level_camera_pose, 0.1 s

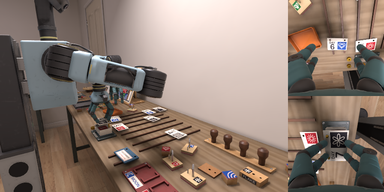R -211 273 771, 0 100 0, -86 0 -51, 38, tips 19 -27 131, 19 27 131, -19 27 131, -19 -27 131. L -169 232 968, 0 100 0, 38 0 -92, 94, tips 19 56 131, 19 -55 131, -19 -55 131, -19 55 131. Base. Camera 357, -1 22 98, 100 4 0
R447568443500600500414500449038t500500500i500500500m500500500r500500500 L458558492500600500538500408094t500500500i500500500m500500500r500500500 B500500500

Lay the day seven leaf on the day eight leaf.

R447569443500600500414500449023t500506499i500490498m500490497r500509498 L458558492500600500538500408095t500499500
